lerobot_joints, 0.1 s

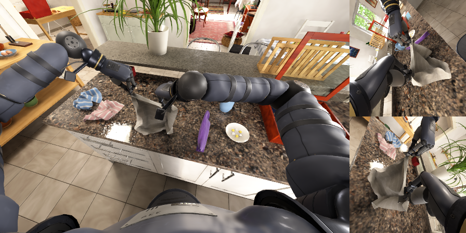R joints 82 31 -77 126 48 -81 48, 471 -5 190, 24 -7 -97, 73 67 14, 0, tips 13 39 125, 25 47 125, 5 49 126, -10 43 56, -22 42 51. L joints 83 46 -70 90 114 -75 -64, 551 148 215, 20 -10 -97, 20 98 -6, 0, tips 16 -47 123, 26 -51 126, 5 -41 122, -10 -43 56, -22 -41 51. Torso joints 753. Base. Head -6 52. Camera 125 -7 548, 62 -6 -78, -10 -100 0
{"right_j1.pos": 81.8, "right_j2.pos": 31.0, "right_j3.pos": -76.7, "right_j4.pos": 126.3, "right_j5.pos": 47.9, "right_j6.pos": -81.0, "right_j7.pos": 47.8, "right_grip.pos": 0, "right_thumb_x.pos": 13.2, "right_thumb_y.pos": 38.6, "right_thumb_z.pos": 125.0, "right_index_x.pos": 24.5, "right_index_y.pos": 47.1, "right_index_z.pos": 124.7, "right_middle_x.pos": 4.7, "right_middle_y.pos": 49.5, "right_middle_z.pos": 125.5, "right_ring_x.pos": -9.7, "right_ring_y.pos": 42.9, "right_ring_z.pos": 55.8, "right_little_x.pos": -21.8, "right_little_y.pos": 41.5, "right_little_z.pos": 50.8, "left_j1.pos": 83.5, "left_j2.pos": 46.4, "left_j3.pos": -69.9, "left_j4.pos": 89.6, "left_j5.pos": 114.4, "left_j6.pos": -74.9, "left_j7.pos": -63.7, "left_grip.pos": 0, "left_thumb_x.pos": 15.9, "left_thumb_y.pos": -47.2, "left_thumb_z.pos": 123.0, "left_index_x.pos": 26.4, "left_index_y.pos": -51.0, "left_index_z.pos": 125.9, "left_middle_x.pos": 5.0, "left_middle_y.pos": -41.1, "left_middle_z.pos": 122.2, "left_ring_x.pos": -9.8, "left_ring_y.pos": -43.2, "left_ring_z.pos": 56.0, "left_little_x.pos": -21.5, "left_little_y.pos": -41.5, "left_little_z.pos": 50.7, "t1.pos": 753.1, "forward.pos": 0.0, "left.pos": 0.0, "turn_left.pos": 0.0, "pan.pos": -5.7, "tilt.pos": 51.7}

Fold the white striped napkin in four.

{"right_j1.pos": 80.7, "right_j2.pos": 31.8, "right_j3.pos": -77.0, "right_j4.pos": 124.4, "right_j5.pos": 47.8, "right_j6.pos": -78.6, "right_j7.pos": 45.8, "right_grip.pos": 0, "right_thumb_x.pos": 16.2, "right_thumb_y.pos": 56.0, "right_thumb_z.pos": 119.2, "right_index_x.pos": 21.5, "right_index_y.pos": 40.6, "right_index_z.pos": 122.2, "right_middle_x.pos": 5.7, "right_middle_y.pos": 42.1, "right_middle_z.pos": 121.4, "right_ring_x.pos": -9.8, "right_ring_y.pos": 43.1, "right_ring_z.pos": 55.7, "right_little_x.pos": -21.5, "right_little_y.pos": 41.5, "right_little_z.pos": 50.7, "left_j1.pos": 82.7, "left_j2.pos": 44.7, "left_j3.pos": -70.1, "left_j4.pos": 86.9, "left_j5.pos": 114.1, "left_j6.pos": -75.1, "left_j7.pos": -65.4, "left_grip.pos": 0, "left_thumb_x.pos": 16.2, "left_thumb_y.pos": -57.9, "left_thumb_z.pos": 118.9, "left_index_x.pos": 21.6, "left_index_y.pos": -40.4, "left_index_z.pos": 122.0, "left_middle_x.pos": 5.5, "left_middle_y.pos": -39.5, "left_middle_z.pos": 121.6, "left_ring_x.pos": -9.9, "left_ring_y.pos": -43.5, "left_ring_z.pos": 55.9, "left_little_x.pos": -21.1, "left_little_y.pos": -41.5, "left_little_z.pos": 50.6, "t1.pos": 753.1, "forward.pos": 0.0, "left.pos": 0.0, "turn_left.pos": 0.0, "pan.pos": -5.7, "tilt.pos": 51.7}
